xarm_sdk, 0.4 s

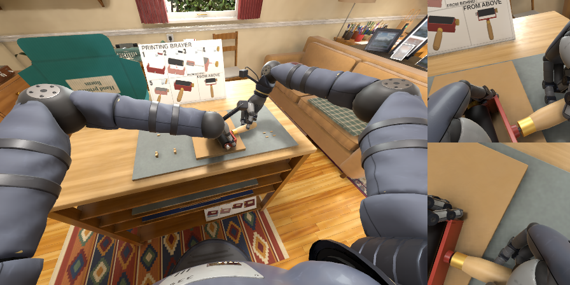R 547 -210 55, -72 27 -63, 69 17 -71, 12, tips 15 28 124, 15 65 125, 6 45 62, -10 43 56, -22 42 51. L 526 -122 52, 12 -46 -88, -97 -23 -1, 96, tips 16 21 119, 22 -106 124, 5 -101 127, -12 -111 119, -28 -102 103. Head -8 49. Camera 116 -11 464, 66 -9 -75, -14 -99 0
right.set_servo_cartesian([547.5, -210.5, 55.5, -131.9, -18.1, 85.1])
right.set_gripper_position(107)
right.move_thumb(14.8, 28.0, 123.7)
right.move_index(14.9, 65.4, 125.4)
right.move_middle(6.4, 44.8, 62.5)
right.move_ring(-10.1, 42.7, 55.7)
right.move_little(-21.8, 41.7, 51.0)
left.set_servo_cartesian([525.8, -121.7, 51.8, -179.0, -28.2, -77.0])
left.set_gripper_position(850)
left.move_thumb(16.3, 21.0, 118.9)
left.move_index(22.1, -105.9, 124.1)
left.move_middle(5.2, -100.9, 126.7)
left.move_ring(-11.6, -111.5, 118.9)
left.move_little(-27.8, -102.1, 103.4)
head.move(-8.3, 48.7)

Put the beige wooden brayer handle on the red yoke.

right.set_servo_cartesian([546.9, -210.5, 53.8, -131.9, -18.1, 85.3])
right.set_gripper_position(131)
right.move_thumb(15.1, 25.6, 123.9)
right.move_index(14.8, 68.0, 125.4)
right.move_middle(6.4, 44.6, 62.7)
right.move_ring(-10.3, 42.9, 55.3)
right.move_little(-21.4, 41.7, 51.1)
left.set_servo_cartesian([525.4, -121.0, 46.4, -180.1, -28.2, -76.0])
left.set_gripper_position(831)
left.move_thumb(12.6, 2.4, 123.1)
left.move_index(19.6, -77.7, 129.2)
left.move_middle(3.3, -95.8, 127.4)
left.move_ring(-11.0, -99.0, 122.6)
left.move_little(-25.8, -103.5, 102.8)
